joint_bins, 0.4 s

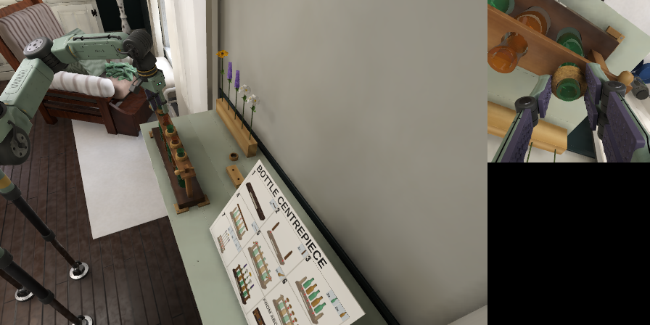R joints -71 105 72 108 -100 -99 -70, 691 132 188, 15 9 -98, -51 86 0, 34. Torso joints 603. Base. Camera 576 -786 781, 34 63 -70, 91 -41 6

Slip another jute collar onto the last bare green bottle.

128 125 131 131 131 130 127 106 128 128 128 128
